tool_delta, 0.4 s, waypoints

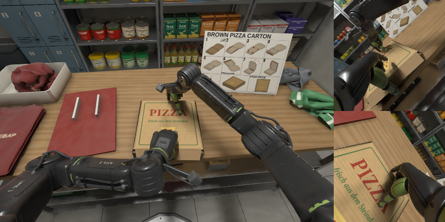R 33 522 489, 7 99 -15, -41 17 89, 71, tips 15 -12 123, 15 104 124, 6 43 74, -10 40 66, -21 39 60. L 15 497 260, 8 96 28, -25 29 -92, 71, tips 15 11 123, 15 -106 124, 6 -44 74, -10 -40 66, -22 -39 59. Base. Head 0 49. Camera 577, 0 75 66, 100 0 0

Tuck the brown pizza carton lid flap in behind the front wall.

R500500501500500500499t500500500i500501500m500500500r500500499l500500500 L499505513502500500501t500501500i500499500m500500499r500500499l500500500 B500500500 E501499
